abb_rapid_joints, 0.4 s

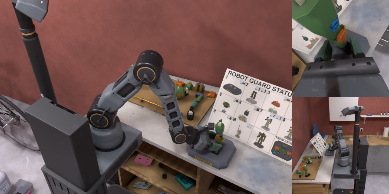R joints 67 33 133 158 50 10, 295 -415 82, 59 -66 -46, -77 -64 -7, 53. Torso joints 580. Base. Camera -615 -714 1121, 62 45 -64, 56 -83 -4
MoveAbsJ [66.9,33.1,133.2,158.0,49.8,10.4], vmax, fine, tool0;
g_MoveTo 52.8;
Set_torso [580.3];
Set_base [0.0,0.0,0.0];

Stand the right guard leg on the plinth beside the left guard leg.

MoveAbsJ [68.2,29.2,138.3,158.4,51.3,10.1], vmax, fine, tool0;
Set_base [0.1,0.0,0.0];
